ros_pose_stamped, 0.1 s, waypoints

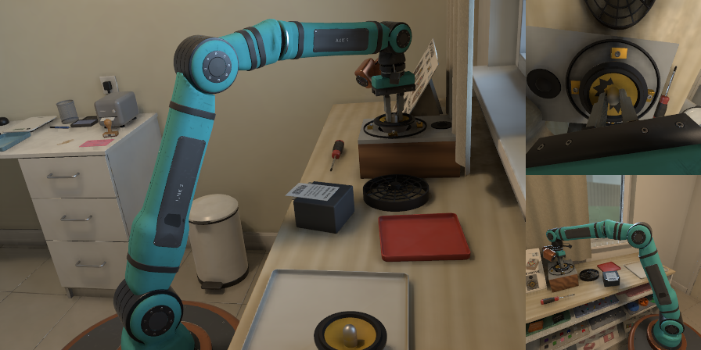R 602 600 154, 0 0 -100, -93 -37 0, 22. Camera 740 -870 641, -33 86 -39, 94 30 -13
pose: {position: {x: 0.6017, y: 0.5999, z: 0.1537}, orientation: {x: 0.828, y: -0.561, z: 0.000, w: 0.002}}
gripper: {position: 0.0216}

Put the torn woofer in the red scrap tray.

pose: {position: {x: 0.6018, y: 0.5999, z: 0.2237}, orientation: {x: 0.823, y: -0.567, z: 0.002, w: 0.002}}
gripper: {position: 0.0000}
